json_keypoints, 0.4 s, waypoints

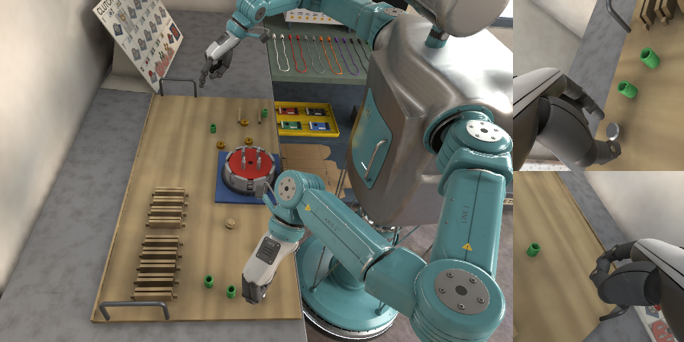R 537 -270 969, 0 1 -100, 90 43 0, 0, tips 33 78 95, 29 110 122, 5 40 64. L 434 366 896, -10 7 -99, -60 -80 1, 20, tips 15 -22 124, 15 -71 125, 6 -44 74. Base. Camera 508 676 1552, -8 -69 -72, -100 4 8
{"right": {"points": [537.0, -270.5, 1089.2, 528.0, -274.0, 969.2, 546.1, -265.5, 969.2], "thumb": [33.0, 78.1, 94.9], "index": [29.1, 109.7, 121.7], "middle": [5.4, 40.1, 63.8]}, "left": {"points": [446.3, 357.5, 1014.9, 422.0, 350.0, 896.0, 446.2, 382.0, 895.7], "thumb": [14.9, -22.5, 124.4], "index": [15.5, -71.4, 125.4], "middle": [6.4, -43.9, 73.9]}, "base": [0.0, 0.0, 0.000]}

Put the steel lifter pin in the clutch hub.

{"right": {"points": [536.7, -270.3, 1089.2, 527.6, -273.8, 969.2, 545.7, -265.3, 969.2], "thumb": [33.4, 79.5, 94.5], "index": [29.1, 108.8, 121.5], "middle": [5.4, 40.1, 63.7]}, "left": {"points": [446.2, 357.6, 1000.9, 421.9, 349.9, 882.0, 446.3, 382.1, 881.7], "thumb": [15.0, -21.2, 124.5], "index": [15.2, -72.0, 125.1], "middle": [6.4, -43.9, 74.1]}, "base": [-0.1, 0.3, 0.000]}
